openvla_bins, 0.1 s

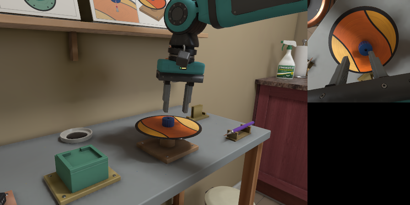R 57 13 565, -9 96 27, -99 -4 -16, 42. Camera 265, 2 -97 -25

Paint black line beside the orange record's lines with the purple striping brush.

134 129 131 131 113 130 90
